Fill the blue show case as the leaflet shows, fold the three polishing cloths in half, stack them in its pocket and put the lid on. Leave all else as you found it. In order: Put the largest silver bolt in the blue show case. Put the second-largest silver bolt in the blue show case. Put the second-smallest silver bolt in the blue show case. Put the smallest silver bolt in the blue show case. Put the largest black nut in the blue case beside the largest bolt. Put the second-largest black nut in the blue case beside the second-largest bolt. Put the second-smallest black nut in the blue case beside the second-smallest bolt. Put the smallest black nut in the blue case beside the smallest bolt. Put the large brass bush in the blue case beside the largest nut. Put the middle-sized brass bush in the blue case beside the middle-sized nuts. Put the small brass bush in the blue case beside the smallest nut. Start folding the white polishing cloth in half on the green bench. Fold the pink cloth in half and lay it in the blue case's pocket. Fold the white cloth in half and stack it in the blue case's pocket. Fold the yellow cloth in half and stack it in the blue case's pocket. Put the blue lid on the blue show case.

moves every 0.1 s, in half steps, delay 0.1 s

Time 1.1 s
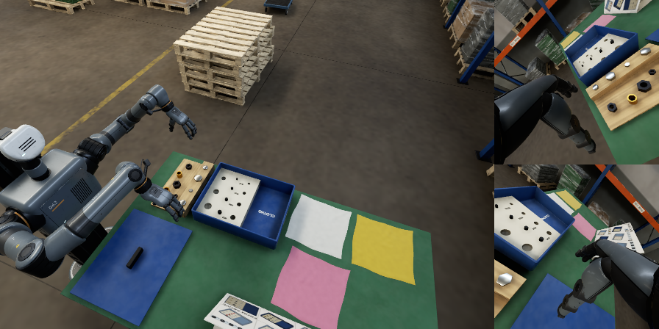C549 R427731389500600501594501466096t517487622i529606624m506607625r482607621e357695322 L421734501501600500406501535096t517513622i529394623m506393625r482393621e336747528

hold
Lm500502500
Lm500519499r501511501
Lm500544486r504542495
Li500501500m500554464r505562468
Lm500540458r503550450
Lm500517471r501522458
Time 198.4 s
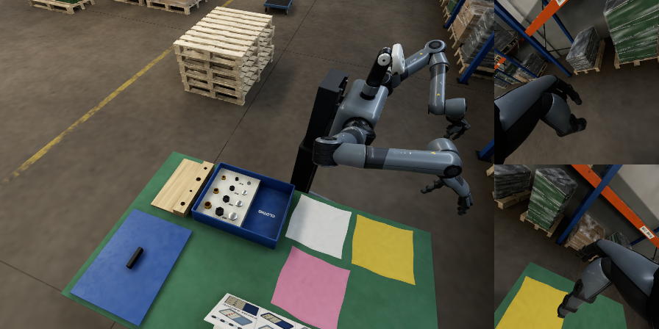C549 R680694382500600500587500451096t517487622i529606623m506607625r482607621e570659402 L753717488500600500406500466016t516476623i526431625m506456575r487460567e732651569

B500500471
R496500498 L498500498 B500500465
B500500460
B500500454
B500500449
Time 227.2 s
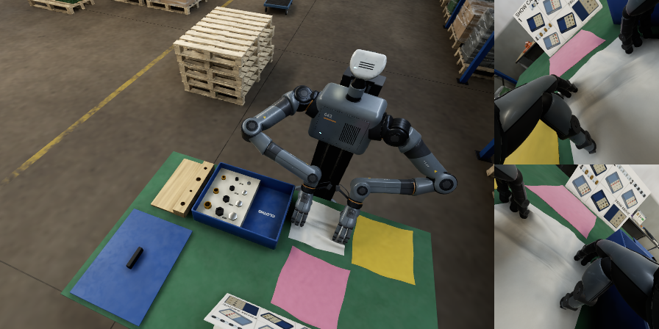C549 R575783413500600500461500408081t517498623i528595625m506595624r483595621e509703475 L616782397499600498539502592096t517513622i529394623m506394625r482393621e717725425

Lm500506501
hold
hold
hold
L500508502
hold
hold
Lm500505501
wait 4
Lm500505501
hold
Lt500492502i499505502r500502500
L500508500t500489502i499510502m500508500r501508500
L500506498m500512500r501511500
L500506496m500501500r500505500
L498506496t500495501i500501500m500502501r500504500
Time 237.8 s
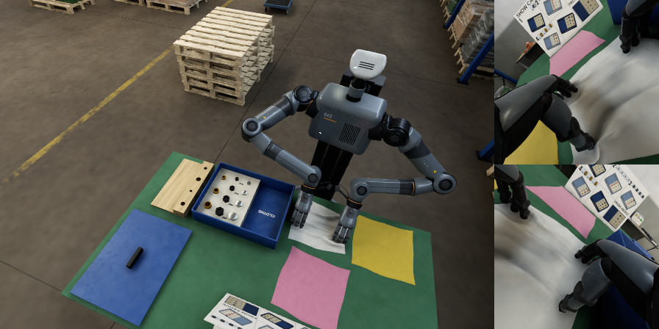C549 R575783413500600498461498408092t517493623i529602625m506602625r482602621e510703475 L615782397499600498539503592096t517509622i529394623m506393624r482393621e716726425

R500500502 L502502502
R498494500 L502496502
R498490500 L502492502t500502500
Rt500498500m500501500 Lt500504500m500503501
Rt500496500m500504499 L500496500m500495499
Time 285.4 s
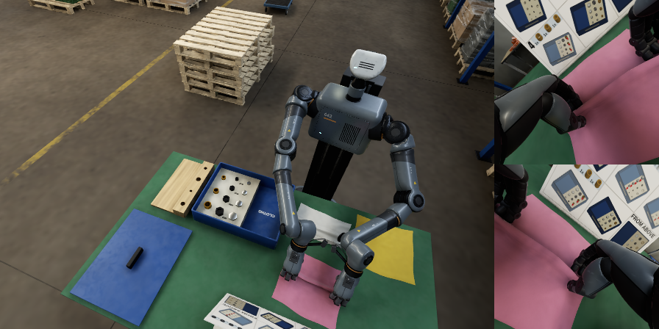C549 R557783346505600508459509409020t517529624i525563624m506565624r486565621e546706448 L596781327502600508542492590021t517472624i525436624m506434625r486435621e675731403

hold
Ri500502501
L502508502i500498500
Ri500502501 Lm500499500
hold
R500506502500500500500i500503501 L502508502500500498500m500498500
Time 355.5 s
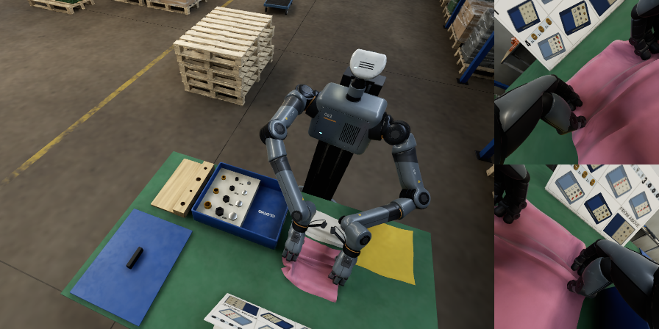C549 R560783365501600501458502409021t517528624i525566625m506565625r486565621e531686452 L598781346502600508543492590021t517472623i525435625m506435624r486434621e687735410

Rt500507500i499494500m500494500r500495500
Rt500506500i499492500m500494500r500495500
Rt500506500i500498500m500494500r500495500
Rt500506500i500499499m500494500r500495500 Li500495501
Rt500506499m500494499r500495500
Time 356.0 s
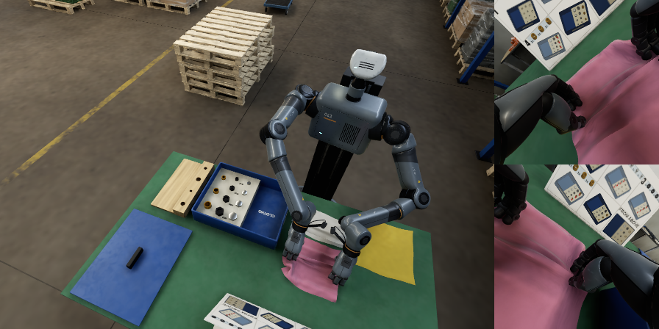C549 R560782365501600501457501409005t517538624i525563626m506556625r487557621e531686452 L598781346502600508543492590021t517472624i525435625m506435624r486434621e686735410

Rt500507500m500494500r500495500
R502506502t500507499m500494499r500494500
Rt500505499i500496499m500498499r500497500
Rt501509497i499494499m500495498r500497500
Rt501512495i499492498m500494497
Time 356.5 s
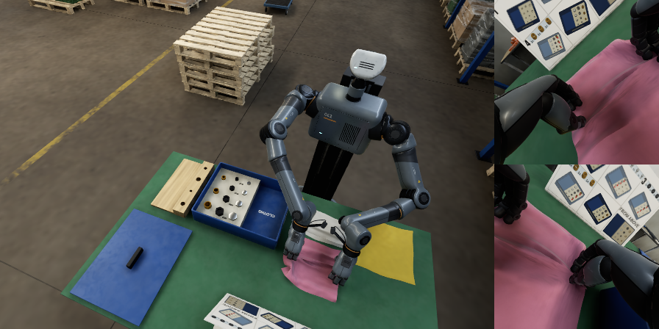C549 R560782365501600501458502409000t517541625i525561625m506554626r487550621e531686452 L598781346502600508543492590021t517472624i525434625m506435624r486434621e686735410

Rt501513495
hold
hold
hold
hold
hold
Lt499504501
hold
hold
hold
hold
Lt499505500
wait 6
L500508500504500498500t499504501
R500504500 L500508500508500496500
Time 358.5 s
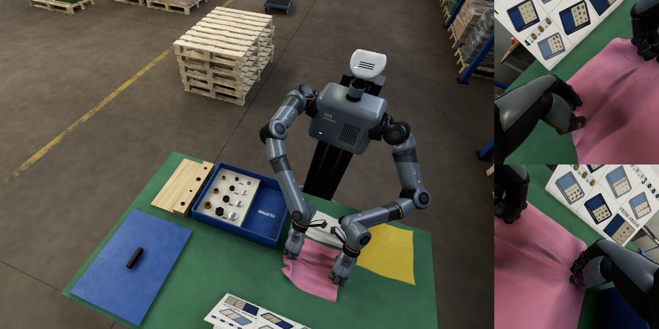C549 R560782365501600501458502409000t517542624i525559625m506554626r487549621e531686452 L598781346502600508543492590021t517472623i525434625m506435624r486434621e686735410

L500506500508500496500
R500502500 L500508500508500496500
L500508500508500496500
R500502500 L500506500508500496500
R500500500 L500506500508500494500t500502500
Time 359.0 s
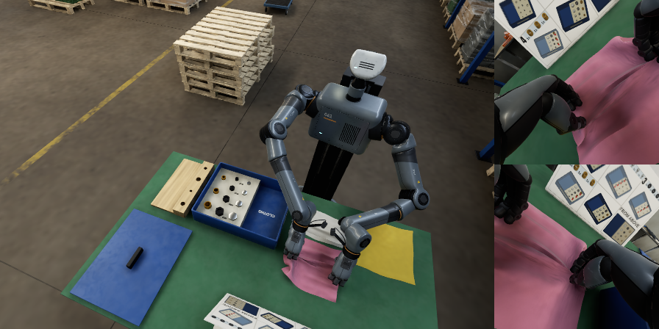C549 R560782365501600502458502409000t517542624i525559625m506553626r487549621e531686452 L598781346505599514542486589023t516473624i525434625m506435624r486434621e684734408

R500498500 L500506500508500494500
R498496498 L502508500508500496500
R498494498 L502508500508500496500t500498500
R500492498 L500508500508500496500t500497500i500497501
R500492498 L500508498508500496500
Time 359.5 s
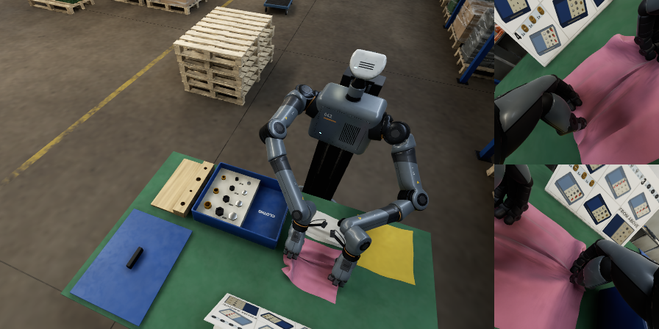C549 R560781365501600502458502409000t517543624i525558624m506553626r487549621e531685452 L598780346508598520542479588024t516475624i525434625m506435624r486434621e682733406

R498492498 L500506500508502496500
R498492498 L502506500508502494500
R500490498 L502508500508500494500
R500492498 L502508500508500496500
R498494498 L502508500508500496500
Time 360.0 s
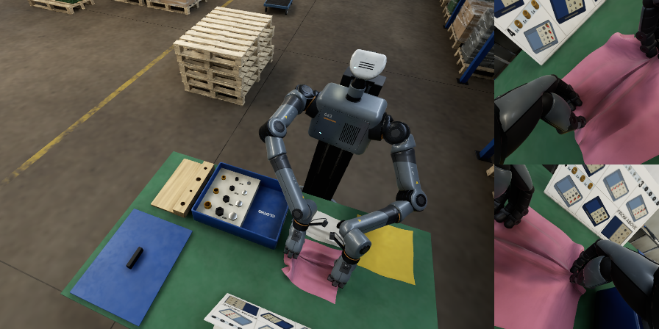C549 R560779365501600502458502409000t517543624i525558624m506553626r487549621e530684452 L598780345511596526542472587022t516472624i525434625m506435624r486434621e679732404

R498494498 L502508500508500496500
Li500497501
L502508502
hold
hold
L504508506496500500500t500505499i501492500m500494500r500495500
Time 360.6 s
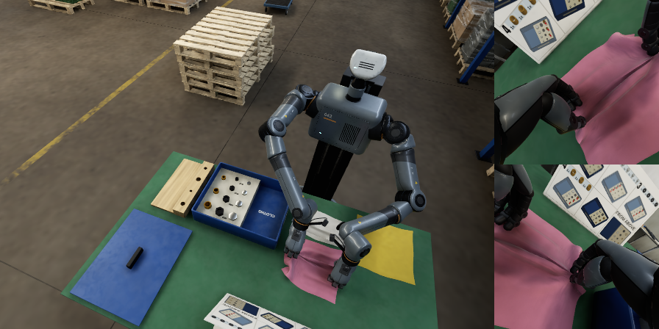C549 R560777365501600502458502409000t517543624i525558624m506553626r487549621e530683452 L598780345512595530541468585022t516472624i525434625m506435624r486434621e677731403

L504510508490500502500t500507500i501489500m500492501r499493500
L506510510488500504500i501488500m500494500
L506508510488500504500
L504510506488500504500i501490501m500497501
L504510506488500504500
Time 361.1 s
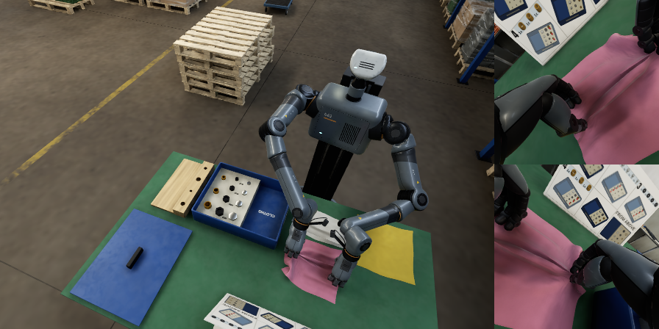C549 R560777365501600502458502409000t517543624i525558624m506553626r487549621e530683452 L599780347509597521542478588034t516479624i526428624m506428624r485427621e682733406

L504510506490500504500
L504510506490500504500i501492501m500499500
L504510506488498504500
L502510504488500504500
L502510502488500504500i500495501m500501500
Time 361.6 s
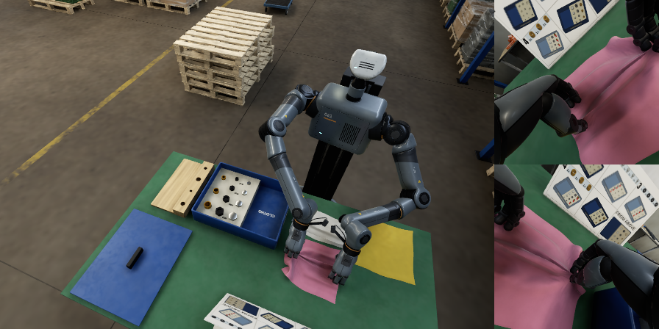C549 R560777365501600502458502409000t517543624i525558624m506553626r487549621e530683452 L599781348504600508542491590038t516479624i526425625m506426625r485427621e687735410

L502508502490500504500m500502500
L502508500494500502500
Li500496501
L500506498
Li500496501m500501500
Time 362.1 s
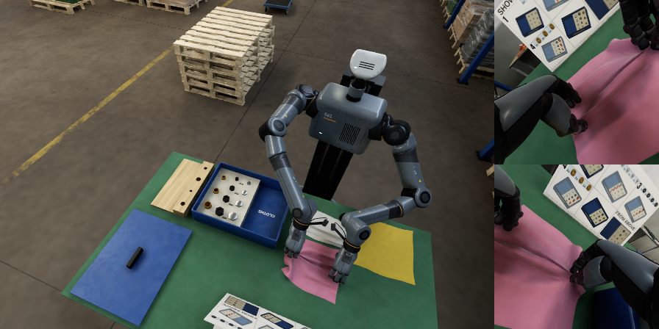C549 R560777365501600502458502409000t517543624i525558624m506553626r487549621e530683452 L599781348501600500543500590036t516479624i526426625m506428625r485427621e690737413

Li500497500
hold
Lt501496500i500502500m500503500r500503500
L500506500500500500500t501494500i500505500m500505500r500505500
Lm500505500r500505500
L502506502t500495500i499506500m500505500r500505500
Lt500495500i499506500m500505500r500505500
L502508504i500502500m500505500r500506500
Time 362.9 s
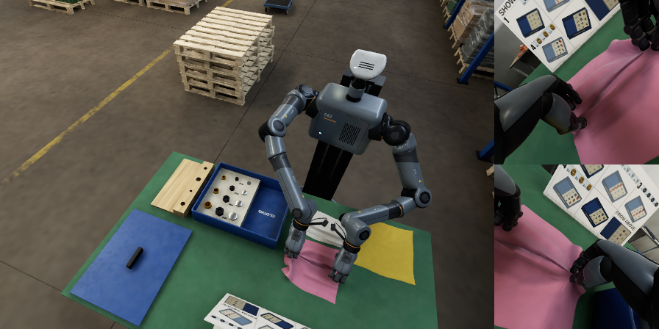C549 R559778365501600502458502409000t517543624i525558624m506553626r487549621e530683452 L599781347500600500543500590026t517473624i526429625m506433625r486433621e690737413

L502508506t500495500i500502499m500505500r500506500
Lt500495500m500505500r501506500
Lt500495500m500505500r501506500
R500500500 L502506504t500494500i500503500m500505500r501506500
Lt500494500i500502500m500506500r501506500
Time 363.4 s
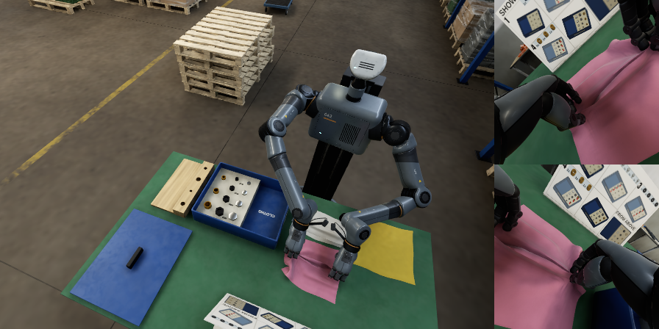C549 R560778365501600502458502409000t517543624i525558624m506553626r487549621e530683452 L599781348500600499543501590016t517467624i526427625m506441625r486442621e690737413

L502508504t500493499m500506499r501506500
Lt500494499m500506499r501506499
L502508504t500494499i500503499m500505500
Lt500495500m500505500r500503500
Lt500494500i500503499
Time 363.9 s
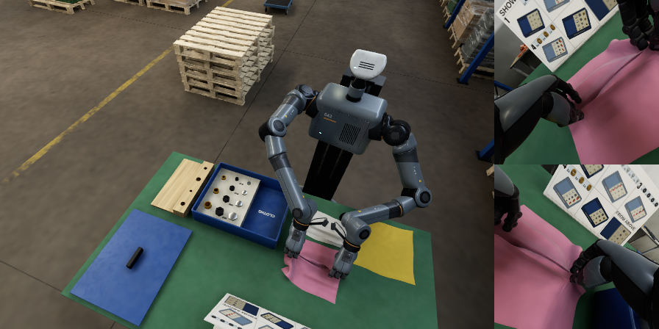C549 R560778365501600502458502409000t517543624i525558624m506553626r487549621e530683452 L600781348500600499543501590006t517460624i526426625m506448625r487451621e691737413

Lt500496499i500501500m500503499r499494500
L502508504t501493498i500504500m500505498r500495500
Lt501490496i499506499m500506497
L502506502t501490496i500506499
hold
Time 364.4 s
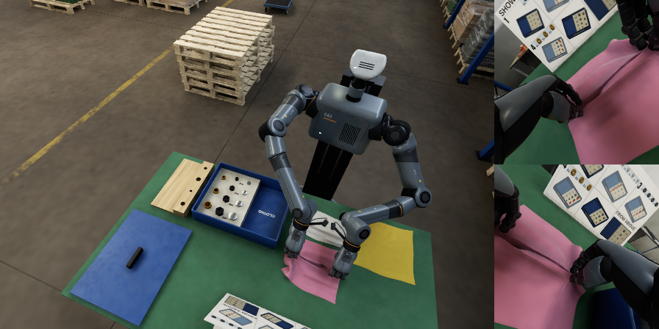C549 R560778365501600502458502409000t517543624i525558624m506553626r487549621e530683452 L600781348500600500543500590000t518454623i525433624m506449626r487448621e691737413

hold
L502508502
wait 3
L502502502500500500500
L502504504
hold
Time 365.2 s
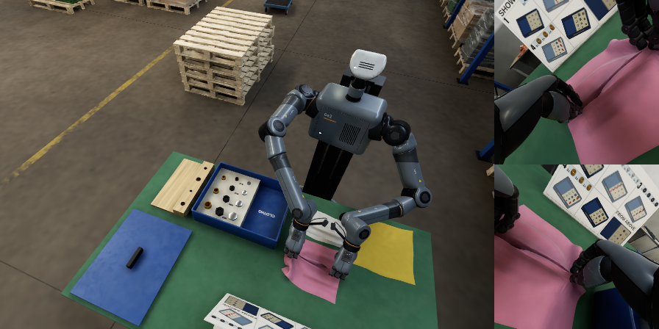C549 R560778365501600502458502409000t517543624i525558624m506553626r487549621e530683452 L600781348500600499543500590000t519450622i525436624m506450625r487447621e691737413

L502502502
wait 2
L502500500
L502496500
L500494500
L500492500
L500492498
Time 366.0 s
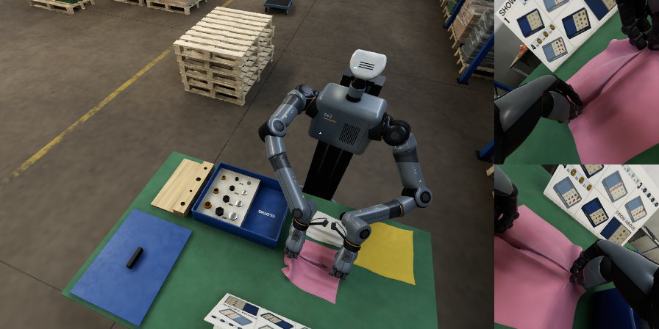C549 R560778365501600502458502409000t517543624i525558624m506553626r487549621e530683452 L600781349500600500543500590000t519450622i525436624m506451625r487447621e691737413

L500490498
L500490498
L500490500
L498490500
L498492500
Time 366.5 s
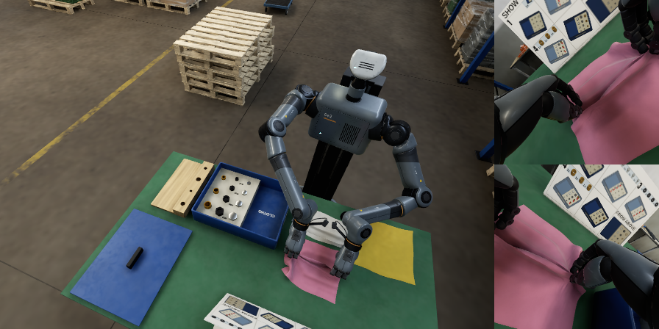C549 R560778365501600502458502409000t517543624i525558624m506553626r487549621e530683452 L600778348500600500543500590000t519450622i525436624m506451625r487447621e691736413

L500492500t499498499m500501498
L500492498
Lt499501500i500499500m500501499
Lt499504501i500497501m500501500
hold
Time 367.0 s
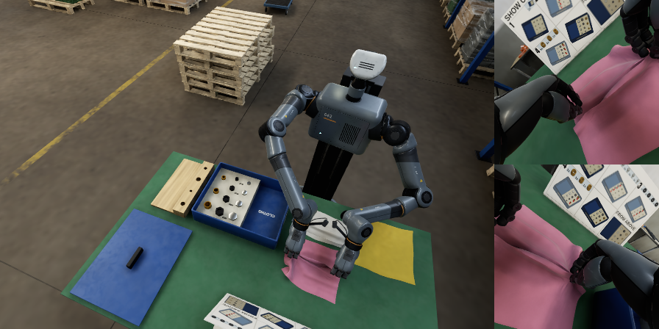C549 R560778365501600502458502409000t517543624i525558624m506553626r487549621e530683452 L600776348500600500543500590000t518450621i525436624m506449624r487447621e691736412

hold
L500500502504498500500t498504501i500499500m500498500r500498500
L502500504506498498500t498514502i500496500m500488501r499490501
L502500504506500498500t498524502i501493500m500482501r498483500
L500500502508500496500t499526501i501493500m500482500r498481500
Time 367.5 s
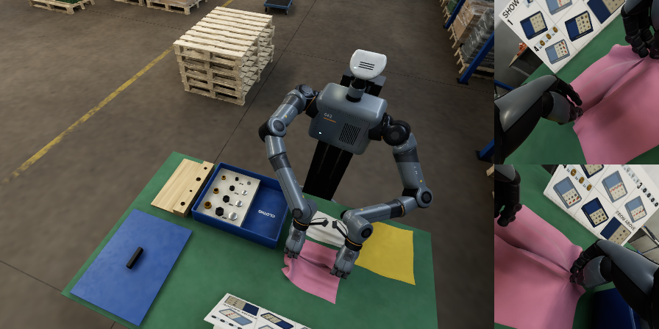C549 R560778365501600502458502409000t517543624i525558624m506553626r487549621e530683452 L600776348501600502542498591000t518456623i525432625m506447625r487444621e690736412

L500500502510500496500m500486499
L500500504510500496500m500491499r499493500
L502500504510500496500i500499500
L502502504510500498500
L502506504508500496500
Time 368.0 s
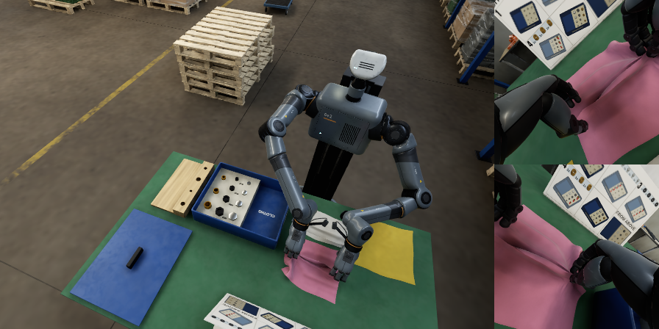C549 R560778365501600502458502409000t517543624i525558624m506553626r487549621e530683452 L600776350504599511542488590040t517481624i526425625m506425624r485425621e688735410

L500508502508500496500
L498508502506500498500
L500508502504500498500
L500508502504500498500
L500504500504500498500
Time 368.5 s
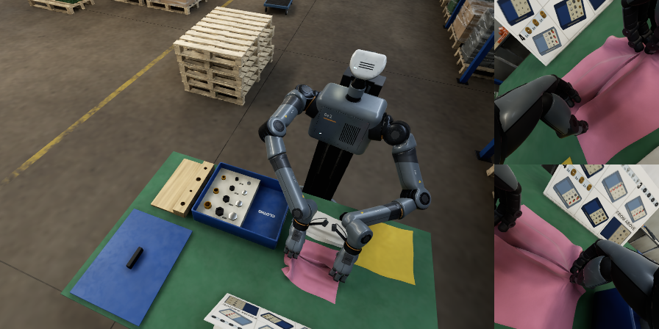C549 R560778365501600502458502409000t517543624i525558624m506553626r487549621e530683452 L600779350507598517542481589041t517482624i526425625m506424624r485424621e686734409

hold
hold
hold
L500502502
L500504502
L500504502
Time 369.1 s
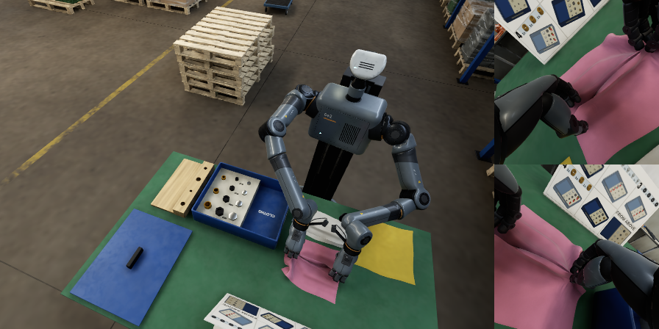C549 R560778365501600502458502409000t517543624i525558624m506553626r487549621e530683452 L600779351508598519542479588041t517482624i526425625m506424624r485424621e686734409

L502504500
L500506500
L500508498
L498508496
L498506492
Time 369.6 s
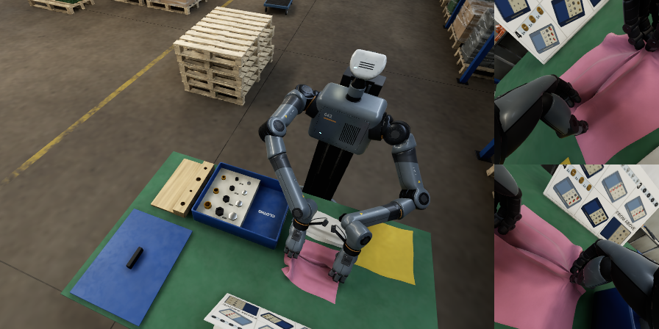C549 R560777365501600502458502409000t517543624i525558624m506553626r487549621e530683452 L600780350507598519542480589040t517482624i526426624m506425624r485424621e686735409

L496506490i500497501
L494508486m500498501
L494508484i501493501
L494508484m500496502
L494508484i501490502m500495502
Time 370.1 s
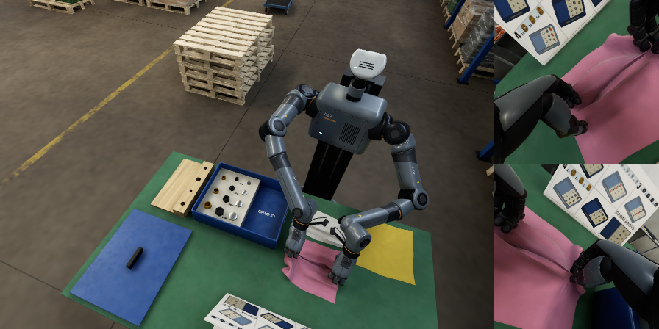C549 R560777365501600502458502409000t517543624i525558624m506553626r487549621e530683452 L599780348508598519542480589037t517482624i526430624m506427624r485424621e683734408

L494508484i501489502
L494510484i501488502m500493502
L494510482i501487501
L494510484m500493501
L494512486i501486501m500493501
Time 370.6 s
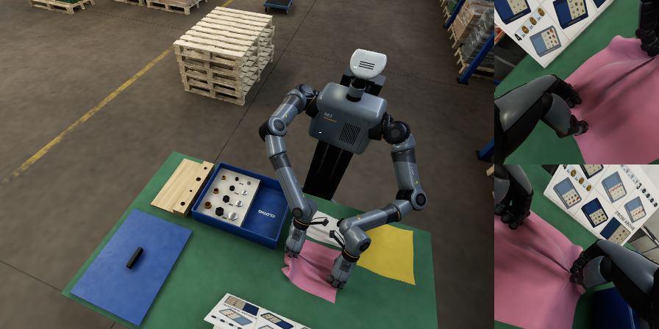C549 R560777365501600502458502409000t517543624i525558624m506553626r487549621e530683452 L597780344507598519542480589038t517482624i526429625m506427625r485424621e680734406

L496510488m500493501
L498510490i501485501
Li501486500m500494501
L500510494i501486500
Li501486500m500495501
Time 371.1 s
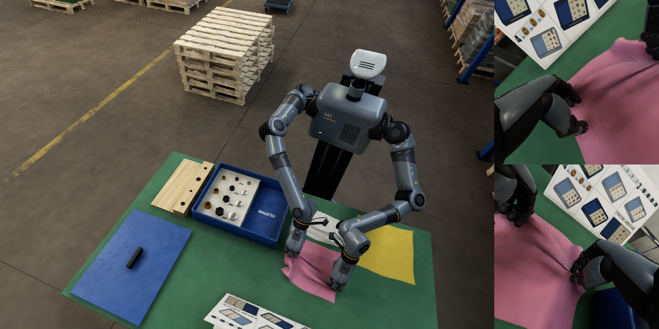C549 R560777365501600502458502409000t517543624i525558624m506553626r487549621e530683452 L596780343507598519542480588041t517482624i526426625m506424624r485424621e679733405

hold
Lm500496501
Lm500497501
hold
L502510496500500500500
L502510498498500500500i501489501m500498501
L504510502496498500500
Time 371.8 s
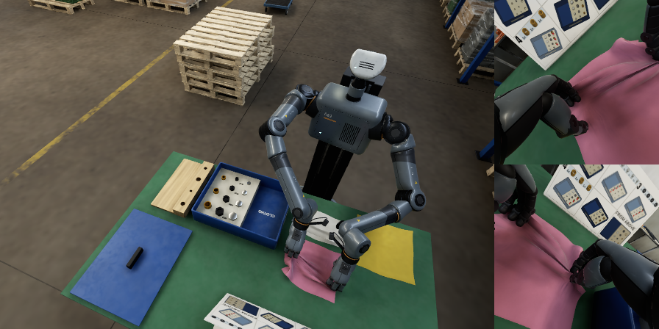C549 R560777365501600502458502409000t517543624i525558624m506553626r487549621e530683452 L596780342507598518543481588043t517482624i526423624m506423625r485424621e679733406

L504510502496498502500i501490501
L504510502496500502500m500500501
L504510504496500500500i501492500
L504510506496500500500m500501500
L506510508498498500500i500495500m500502500
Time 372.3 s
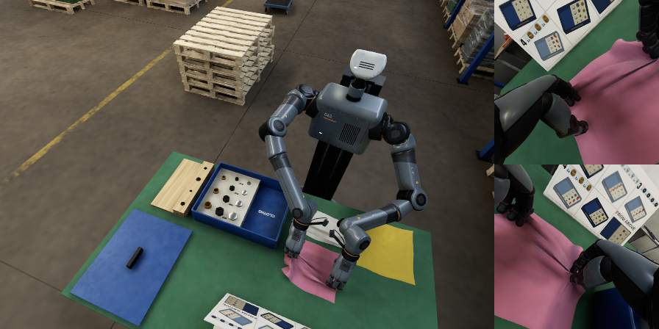C549 R560777365501600502458502409000t517543624i525558624m506553626r487549621e530683452 L597780343505599512543487589046t517482624i527419625m506421626r485424621e682735407

L506508510500498500500i500498500m500503500
L506508508i500501500m500505500
L506508508i500503500
L506508510502500498500i500504500m500506499
L506508510i500504500m500506499
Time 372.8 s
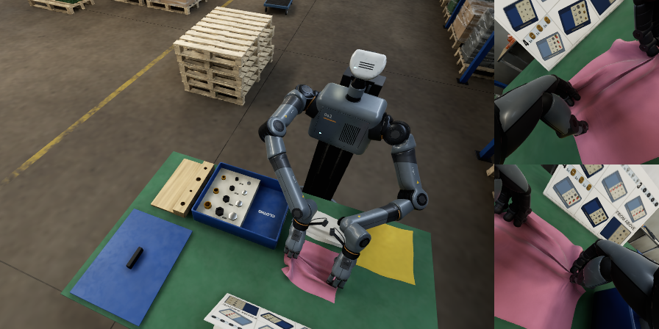C549 R559778365501600502458502409000t517543624i525558624m506553626r487549621e530683452 L597780345504599510542489590046t517482624i527419625m506422626r485424621e684735409

L506506510i500504500m500505499
L506508510i499506500m500500499
L506508510i499507500m500498500
Li499509499
L504508508i499510499
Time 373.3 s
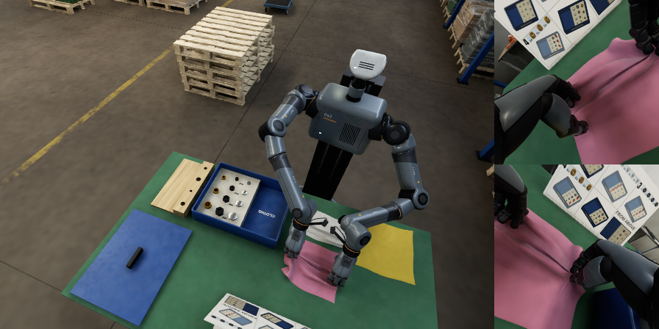C549 R559778365501600502458502409000t517543624i525558624m506553626r487549621e530683452 L598780347503599510542489590044t517482624i527419625m506425624r485424621e686736410

L504508508i499509499
Li499508499
hold
hold
Li500497501
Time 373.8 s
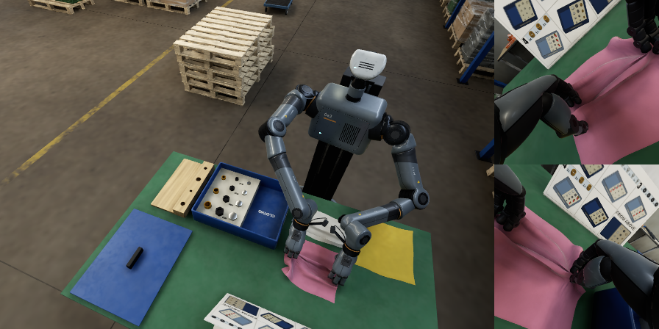C549 R560778365501600502458502409000t517543624i525558624m506553626r487549621e530683452 L599780347504599511542489590039t517482624i526430624m506424624r485424621e686736410

Li500495501
hold
L500500500500500500500i500496500
L502500500i500496500
L500500498
L498498496
L496496492
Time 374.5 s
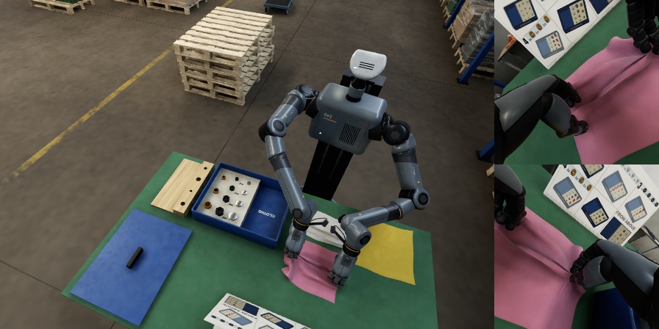C549 R560778365501600502458502409000t517543624i525558624m506553626r487549621e530683452 L599780347504599511542489590041t517482624i526424625m506425625r485424621e686736410

L496498490
L494500490498500502500i500501500
L494502490
L498504494498500500500
L500506498
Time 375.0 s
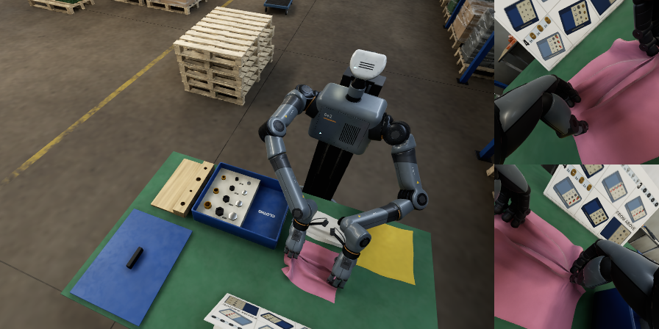C549 R560778365501600502458502409000t517543624i525558624m506553626r487549621e530683452 L598780344503599510542490590041t517482624i526425625m506425625r485424621e684736409

hold
L500504500
Lm500499500
hold
Li500499501
Li500498501
L500506502
L500508500
L500508498
L498508494i500497500
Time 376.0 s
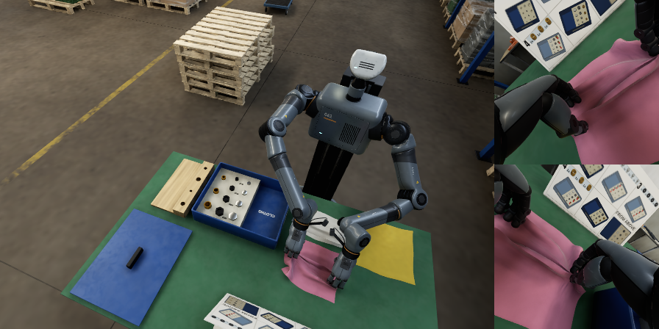C549 R560777365501600502458502409000t517543624i525558624m506553626r487549621e530683452 L597780344503600509542491590040t517482624i526426625m506424624r485424621e684736409

L496508490
L496508488i501495500
L494508486i501493501
L494508486i501492501m500498501
L494508486i501491501m500497501
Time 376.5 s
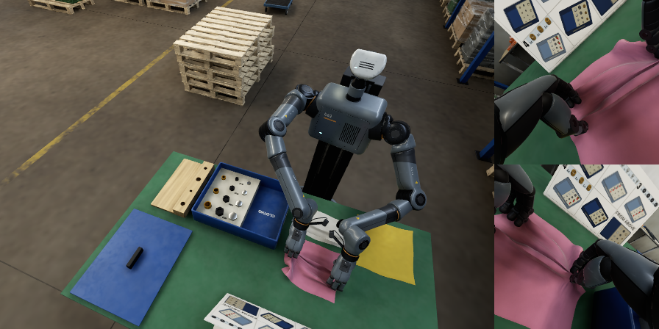C549 R560777365501600502458502409000t517543624i525558624m506553626r487549621e530683452 L596781342503600509542491590038t517482624i526429624m506426624r485424621e682735408

L494508486i501490501
L496508486i501489501m500496501
L496508486i501489501
L496508488i501489501m500496501
Lm500496502
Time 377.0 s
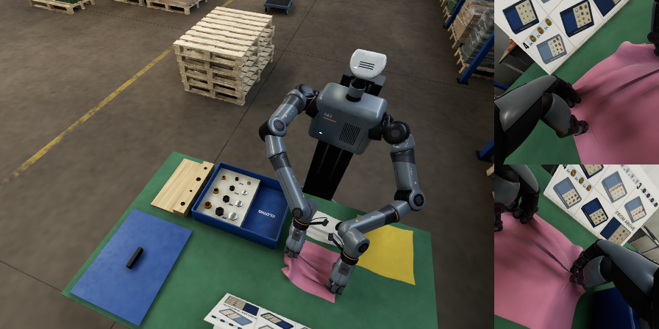C549 R560777365501600502458502409000t517543624i525558624m506553626r487549621e530683452 L595781339503600509543491590040t517482624i526426624m506426624r485424621e679735407

hold
Li501490501
L502510498i501491501m500495501
L502508500
L504508502
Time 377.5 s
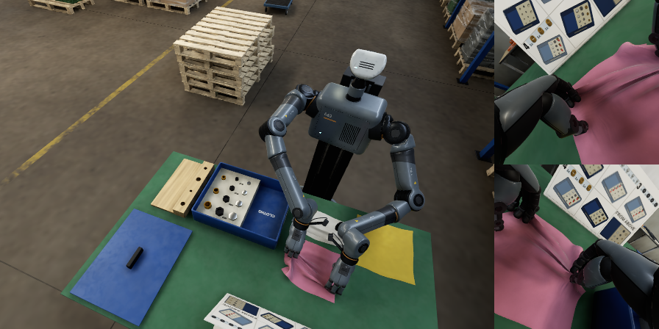C549 R560777365501600502458502409000t517543624i525558624m506553626r487549621e530683452 L595780339503600509543491590042t517482624i526423625m506425625r485424621e679735407

L504508504i501493501
L504508506i500495501
L504510506i500496500
L504510506i500498500m500501500
L506508508i500499500
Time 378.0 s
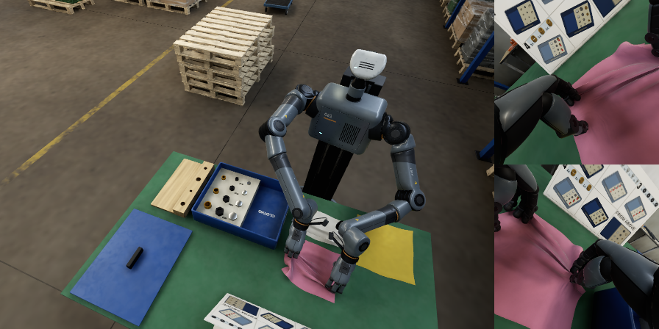C549 R560777365501600502458502409000t517543624i525558624m506553626r487549621e530683452 L595780340503600508543492590046t517482624i527419625m506420625r485424621e680735407

L506508510i500501500m500503500
L506508512i500504500m500504500
L506508512i499506499m500504499
L506508510i499508499m500503499
L506508510i499509499
